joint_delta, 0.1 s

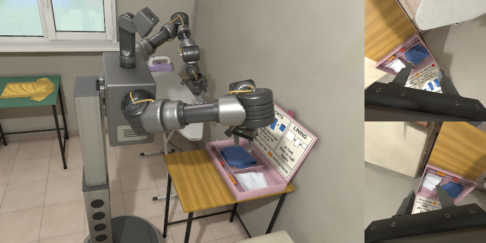R joints 116 36 -113 120 -70 0 137, 518 -240 370, 26 3 -97, -56 82 -13, 53. L joints 120 28 -116 134 -70 -16 148, 497 201 379, 47 0 -88, 63 71 33, 65. Torso joints 884. Base. Camera -55 -1034 1049, 28 80 -53, 96 -28 9

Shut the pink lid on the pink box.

R500500500499500500499500 L500500500499500500499500 B500500499
